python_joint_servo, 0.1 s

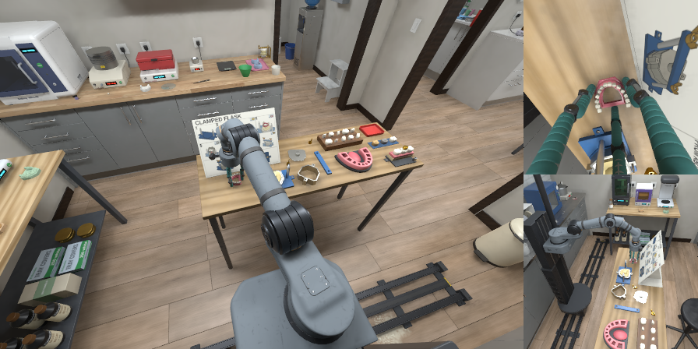R joints -9 0 72 56 -17 62 58, 699 94 15, -1 -1 -100, 91 40 -1, 62. Torso joints 868. Base. Camera 15 147 819, 63 -19 -75, -28 -96 0
arm.servo_j([-0.155, 0.009, 1.250, 0.969, -0.299, 1.087, 1.011])
arm.gripper.move(0.062)
torso.move(0.868)
base.move(0.000, 0.000, 0.000)

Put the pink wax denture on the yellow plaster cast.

arm.servo_j([-0.155, 0.009, 1.247, 0.971, -0.300, 1.088, 1.011])
arm.gripper.move(0.057)
